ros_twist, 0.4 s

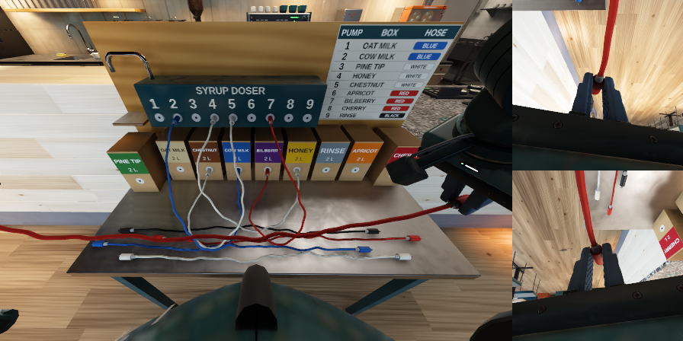R 273 -298 1105, 13 -48 -87, 96 28 -1, 14. L 258 441 1091, 15 48 -86, -96 28 -1, 14. Base. Head 0 41. Camera 113 0 1302, 75 0 -66, 0 -100 0

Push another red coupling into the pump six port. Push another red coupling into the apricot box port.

right_twist: {linear: {x: 0.057, y: 0.008, z: -0.004}, angular: {x: 0.00, y: 0.00, z: 0.32}}
right_gripper: {position: 0.000}
left_twist: {linear: {x: 0.068, y: -0.006, z: -0.024}, angular: {x: 0.00, y: 0.01, z: -0.43}}
left_gripper: {position: 0.000}
cmd_vel: {linear: {x: 0.000, y: 0.000}, angular: {z: 0.000}}
head: {pan: 0.00, tilt: 0.00}
